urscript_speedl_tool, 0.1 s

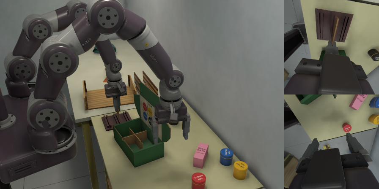R 68 605 822, -1 100 0, 98 1 20, 94. L -150 722 1227, 0 100 0, 97 0 24, 2. Base. Camera 821, -2 47 88, 100 4 0

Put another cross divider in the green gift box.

speedl(in_tool([0.000, 0.000, 0.000, 0.00, 0.00, 0.00]), a=5) # right
rq_move(0) # right
speedl(in_tool([-0.232, 0.046, -0.094, -0.02, -0.07, 1.34]), a=5) # left
rq_move(255) # left
set_base([0.000, 0.000, 0.00])
